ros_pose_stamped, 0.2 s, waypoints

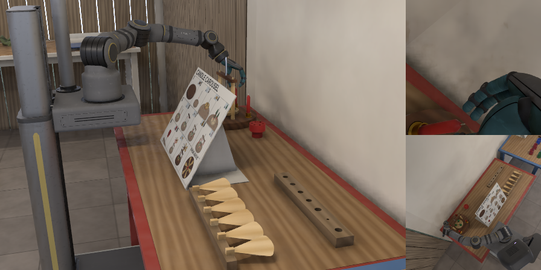R 612 235 130, -4 -21 -98, 97 -26 2, 26, tips 13 20 104, 20 59 105, 5 58 105. Base. Camera 31 -1605 594, 22 92 -34, 97 -24 -2
pose: {position: {x: 0.6119, y: 0.2347, z: 0.1300}, orientation: {x: 0.789, y: 0.606, z: -0.079, w: 0.071}}
gripper: {position: 0.0259}
thumb: {thumb_x: 0.0126, thumb_y: 0.0202, thumb_z: 0.1044}
index: {index_x: 0.0201, index_y: 0.0588, index_z: 0.1055}
middle: {middle_x: 0.0054, middle_y: 0.0585, middle_z: 0.1051}
base: {forward: 0.0000, left: 0.0000, turn_left: 0.000}

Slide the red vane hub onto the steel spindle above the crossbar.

pose: {position: {x: 0.6339, y: 0.1922, z: 0.1706}, orientation: {x: 0.823, y: 0.561, z: -0.073, w: 0.056}}
gripper: {position: 0.0664}
thumb: {thumb_x: 0.0126, thumb_y: -0.0026, thumb_z: 0.1045}
index: {index_x: 0.0202, index_y: 0.0816, index_z: 0.1056}
middle: {middle_x: 0.0054, middle_y: 0.0814, middle_z: 0.1053}
base: {forward: 0.0007, left: -0.0001, turn_left: 0.000}
